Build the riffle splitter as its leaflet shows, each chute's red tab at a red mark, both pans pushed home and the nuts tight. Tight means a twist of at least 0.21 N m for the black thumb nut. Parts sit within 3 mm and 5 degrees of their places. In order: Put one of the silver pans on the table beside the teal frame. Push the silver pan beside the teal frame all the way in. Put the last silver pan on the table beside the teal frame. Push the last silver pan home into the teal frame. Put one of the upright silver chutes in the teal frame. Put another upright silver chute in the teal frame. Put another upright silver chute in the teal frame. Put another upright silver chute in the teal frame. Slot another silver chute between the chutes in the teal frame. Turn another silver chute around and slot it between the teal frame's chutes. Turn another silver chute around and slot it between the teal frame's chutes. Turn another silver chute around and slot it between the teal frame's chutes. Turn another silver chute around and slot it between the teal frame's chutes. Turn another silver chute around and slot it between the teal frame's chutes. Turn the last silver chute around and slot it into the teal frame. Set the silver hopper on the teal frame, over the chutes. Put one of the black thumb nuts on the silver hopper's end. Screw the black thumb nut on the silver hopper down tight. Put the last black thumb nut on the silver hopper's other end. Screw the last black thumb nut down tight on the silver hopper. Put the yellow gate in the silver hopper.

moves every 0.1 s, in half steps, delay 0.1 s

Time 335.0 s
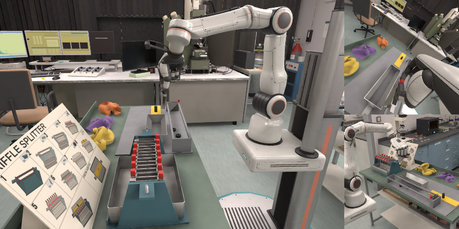C520 R495564498491600501483498598000t524550654i526578657m509564589r486561580l469560572e610489495

R482498443496462505500
R482498443496462505500
R482498443498462504500
R482498443497464502500
R480498444495464503500
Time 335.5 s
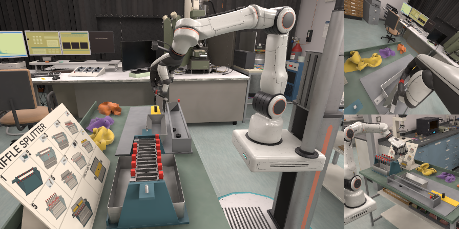C520 R490564481489599496450498586000t524550654i526578657m509564589r486561580l469560572e613489495

R481498445496464505500
R482498447496464505500
R482498450495464503500
R482500454495464503500
R483500456495462503500
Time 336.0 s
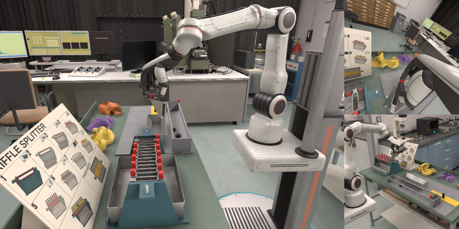C520 R484565465490599491423498564000t524550654i526578657m509564589r486561580l469560572e613489495

R485500455495462503500
R481500448495464503500
R478502440496464500500
R475506433496464500500
R474510431494464502500
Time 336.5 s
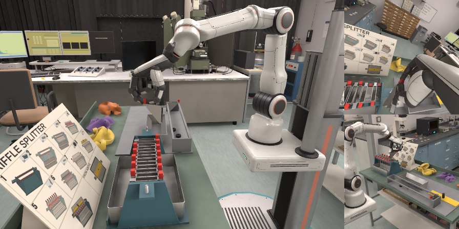C520 R479566450494599486406499533000t524550654i526578657m509564589r486561580l469560572e610489494

R474512434494464502500
R477512443494466502500
R481512453494468502500
R483514463494472502500
R490520478494482502500
